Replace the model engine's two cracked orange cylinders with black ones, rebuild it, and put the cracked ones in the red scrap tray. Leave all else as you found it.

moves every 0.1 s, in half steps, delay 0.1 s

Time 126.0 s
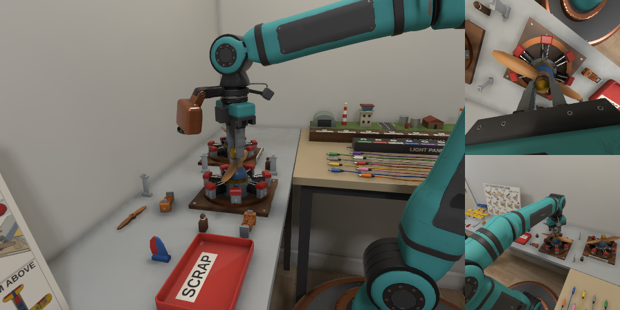C519 R501559418501600500540500408027

R498498498500632502500
R498498498500632500500
R498498498500632500500
R498498498500634500500
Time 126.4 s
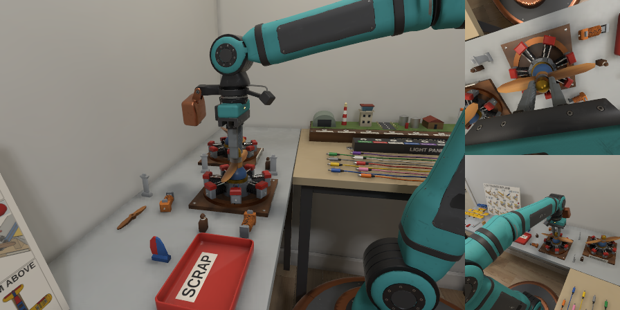C519 R501559418501600500461500408027

R498498500502634500500
R500498500502634500500
R500498500502632500500
R500498500502632500500
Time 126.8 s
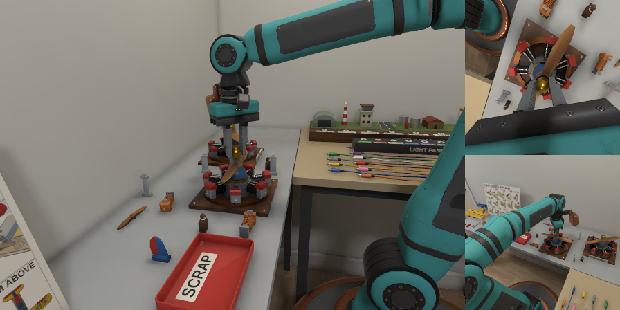C519 R501559418500600499406500465027

R500498500502632500500
R502498500502632500500
R502498500502632500500
R502498500500634500500
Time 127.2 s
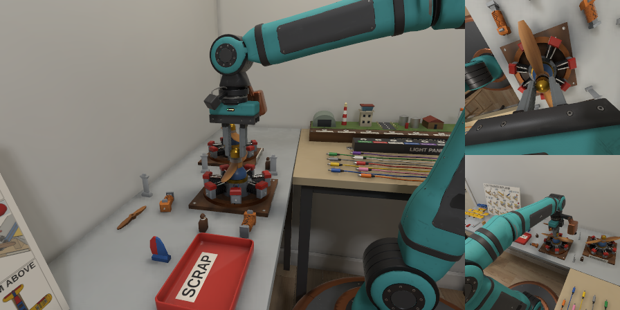C519 R501559418500600500410500544027

R502498500500634498500
R504498500500608498500
R504498500500566498510
R504498500500530500509
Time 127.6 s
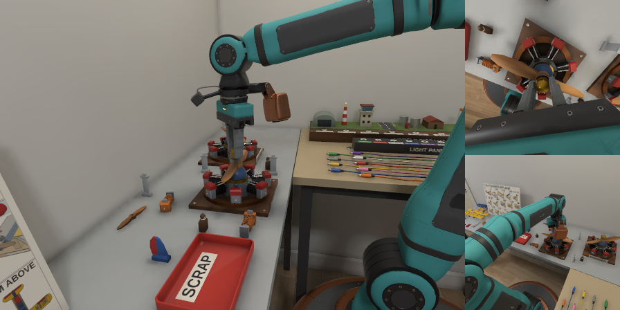C519 R501559418500600500463500593027

hold
R500498498500474500500
R500498498500428500500
R500498498500388500500
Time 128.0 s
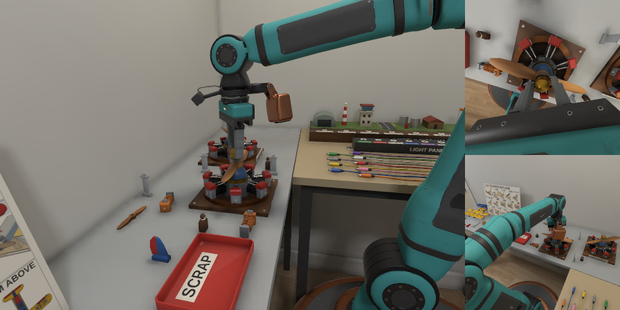C519 R501559418500600500462500593036

R502498498500372500500
R502498498502368500500
R502498498502368500500
R502498498500368500500
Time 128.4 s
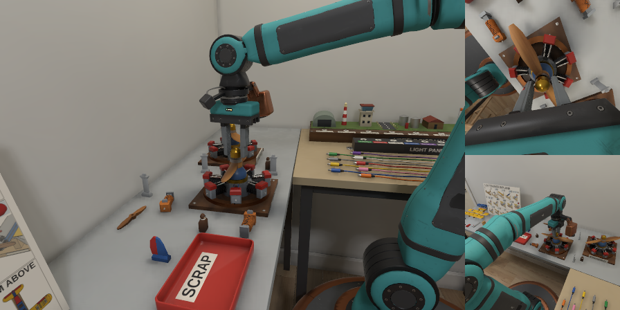C519 R501559418500600500408500540036

R502498498500368500500
R500498498500368500500
R500498498500368502500
R500498498500368502500
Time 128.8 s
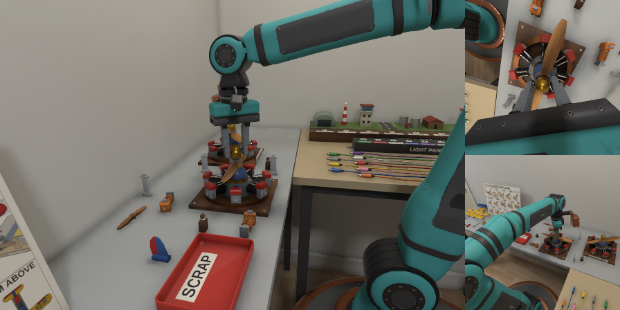C519 R501559418501600500408501461036

R502498500500368502500
R502498500500370500500
R502498500500370500500
R500498498500368500500
